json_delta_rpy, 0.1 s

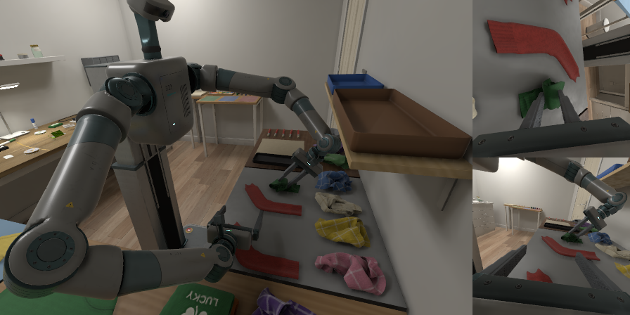R 409 -172 832, 0 98 -21, 100 0 0, 127. L 535 103 799, -62 3 -78, -78 2 62, 36. Camera 591 -769 1377, -27 85 -46, 96 28 -5

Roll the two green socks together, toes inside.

{"left": {"position": {"x": 2.0, "y": 0.1, "z": 0.6}, "rotation": {"roll": -0.1, "pitch": -3.8, "yaw": -0.1}, "grip": 0.36}}
